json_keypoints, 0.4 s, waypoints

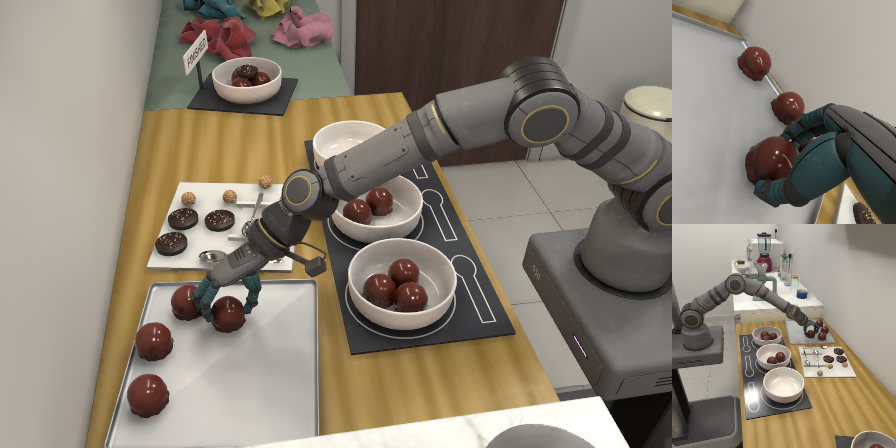R 682 -6 27, 17 4 -99, 96 20 17, 43, tips 13 13 104, 17 68 105, 3 68 105. Base. Camera 625 615 697, -13 -76 -64, -99 16 0
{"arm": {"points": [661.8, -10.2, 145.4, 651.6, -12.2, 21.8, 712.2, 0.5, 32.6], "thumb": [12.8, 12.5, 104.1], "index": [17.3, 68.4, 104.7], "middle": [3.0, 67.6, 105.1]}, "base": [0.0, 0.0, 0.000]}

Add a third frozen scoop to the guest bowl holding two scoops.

{"arm": {"points": [653.7, -15.0, 158.2, 650.6, -14.8, 35.9, 696.8, -5.5, 44.1], "thumb": [12.9, 18.5, 103.4], "index": [17.2, 65.3, 105.4], "middle": [3.1, 64.0, 105.5]}, "base": [0.4, 0.8, 0.000]}
